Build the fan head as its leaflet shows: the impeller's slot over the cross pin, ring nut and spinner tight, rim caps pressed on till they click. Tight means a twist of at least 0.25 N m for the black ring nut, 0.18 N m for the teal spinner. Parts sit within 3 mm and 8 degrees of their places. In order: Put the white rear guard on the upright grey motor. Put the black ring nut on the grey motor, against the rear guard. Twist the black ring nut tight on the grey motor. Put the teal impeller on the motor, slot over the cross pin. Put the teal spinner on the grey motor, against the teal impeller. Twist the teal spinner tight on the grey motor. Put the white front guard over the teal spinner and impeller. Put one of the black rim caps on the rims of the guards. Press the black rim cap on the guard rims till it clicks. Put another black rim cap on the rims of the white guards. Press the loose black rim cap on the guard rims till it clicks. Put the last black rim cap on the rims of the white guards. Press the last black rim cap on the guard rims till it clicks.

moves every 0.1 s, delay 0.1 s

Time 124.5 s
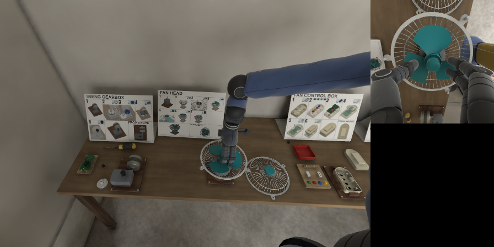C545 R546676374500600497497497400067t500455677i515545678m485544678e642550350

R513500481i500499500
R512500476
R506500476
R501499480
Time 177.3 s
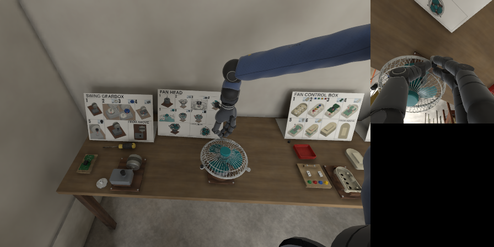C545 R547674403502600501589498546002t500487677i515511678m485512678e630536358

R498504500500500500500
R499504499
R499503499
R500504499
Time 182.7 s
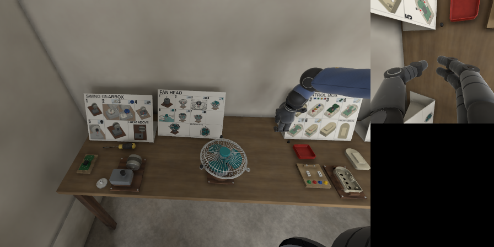C545 R631676422514594531486533407021t500478677i515521678m485521678e674551312

R543517508496537512500
R542520508494538512500
R539524508493537512500
R535528507492536511500e479511533
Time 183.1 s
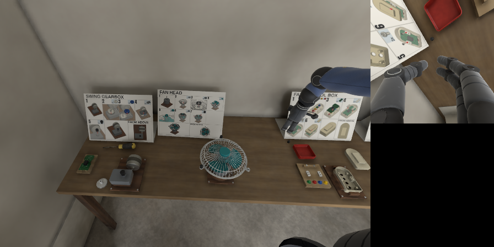C545 R649684426510598519435520427021t500478677i515521678m485521678e672554315

R528531505491535509500
R519530505491531507500
R510525501493522504500
R504516500496513502500
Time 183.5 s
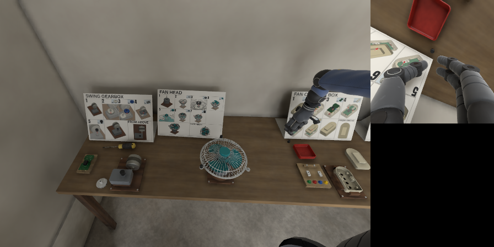C545 R661697428500600503406501466021t500478677i515521678m485521678e663559328

R501506498498507500500
R500501498
hold
hold
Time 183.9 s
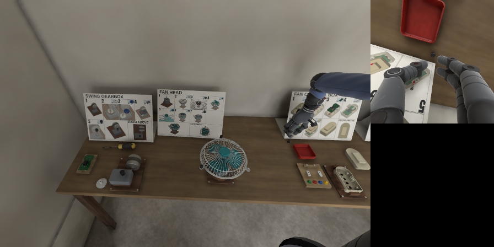C545 R663702428498600499402498479021t500478677i515521678m485521678e659562332

R499498499
hold
hold
hold
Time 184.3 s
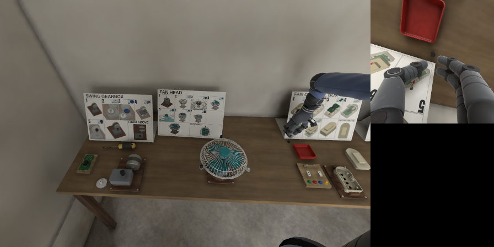C545 R663702429499600499402499479021t500478677i515521678m485521678e659562332

hold
R499497498
hold
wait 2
R501509494501500501500
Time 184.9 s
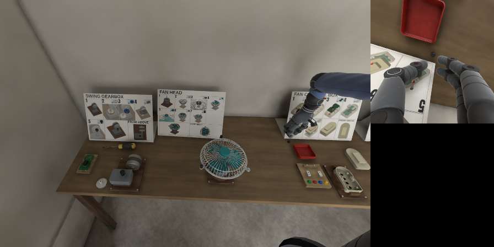C545 R663702428499600499402499479021t500478677i515521678m485521678e659562332

R502519490
R503523489
R500519495t500505500i500496500m500496500
R499517497t500506500i500495500
